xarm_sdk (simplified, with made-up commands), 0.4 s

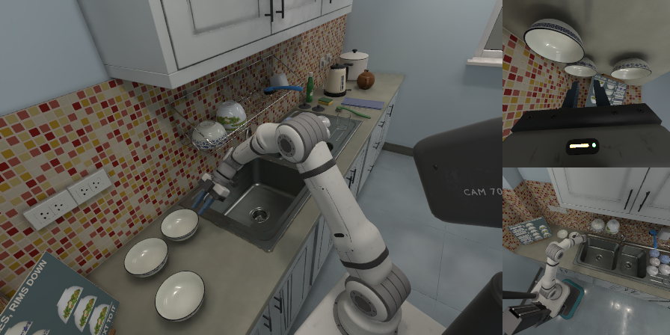R 641 143 979, 9 78 -61, -99 -2 -16, 28. Base. Camera -4 398 1630, 63 -50 -59, -67 -74 -8
arm.set_servo_cartesian([641.2, 142.9, 979.0, -165.0, 50.5, -77.4])
arm.set_gripper_position(215)
base.move(0.0, 0.0, 0.0)

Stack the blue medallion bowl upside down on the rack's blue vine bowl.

arm.set_servo_cartesian([647.8, 164.3, 931.2, -155.2, 42.4, -62.1])
base.move(0.2, 0.0, 0.0)
